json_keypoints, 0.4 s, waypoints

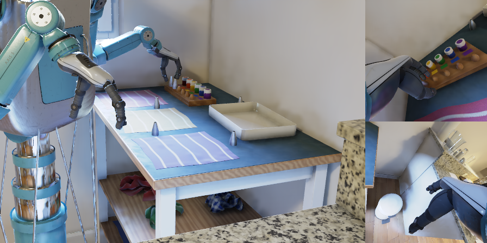R 401 -250 214, 0 0 -100, 100 0 0, 96, tips 15 -12 123, 21 106 124, 4 106 125. L 132 708 87, 5 10 -99, -52 -84 -11, 36, tips 15 -21 124, 22 -72 126, 4 -73 126. Base. Camera 928 -1029 508, -37 88 -31, 92 40 2
{"right": {"points": [401.1, -249.5, 334.4, 343.0, -249.6, 214.4, 459.0, -249.6, 214.4], "thumb": [15.0, -12.0, 123.1], "index": [21.2, 105.6, 124.3], "middle": [4.0, 106.3, 125.3]}, "left": {"points": [125.4, 696.5, 206.0, 117.2, 684.1, 83.6, 146.8, 731.7, 89.8], "thumb": [15.3, -21.2, 124.5], "index": [21.6, -72.2, 125.9], "middle": [4.5, -72.9, 125.7]}, "base": [0.0, 0.0, 0.000]}

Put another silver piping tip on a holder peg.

{"right": {"points": [401.1, -249.6, 334.5, 343.1, -249.6, 214.5, 459.1, -249.6, 214.5]}, "left": {"points": [145.9, 537.9, 192.9, 135.7, 524.9, 70.5, 171.5, 570.8, 76.6], "thumb": [15.2, -19.2, 124.5], "index": [21.6, -73.2, 125.9], "middle": [4.5, -74.4, 125.7]}}
